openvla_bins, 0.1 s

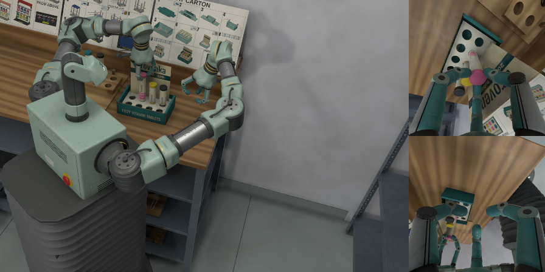R -42 -156 1703, -43 60 67, -47 49 -74, 37, tips 0 -27 132, 23 13 133, -23 13 133. L -255 -254 1791, -8 63 77, -71 -58 40, 27, tips 0 23 146, 18 -10 146, -18 -10 146. Base. Camera 1232, 11 -73 -68

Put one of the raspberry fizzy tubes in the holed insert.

128 128 128 128 128 128 68 128 128 128 128 128 128 128 128 128 127 134 133 128 128 128 22 128 128 128 128 128 128 128 128 128 128 128 128
